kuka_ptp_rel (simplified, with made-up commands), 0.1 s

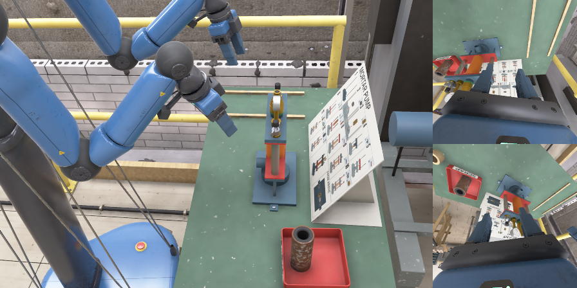R joints -13 7 130 7 -114 -17, 477 -101 371, 36 19 -91, -54 84 -4, 60. L joints 6 12 119 8 -114 -26, 517 232 340, 29 -10 -95, 41 91 3, 50. Torso joints 818. Base. Camera 521 -893 1048, -6 73 -68, 100 1 -8

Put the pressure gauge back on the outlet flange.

END
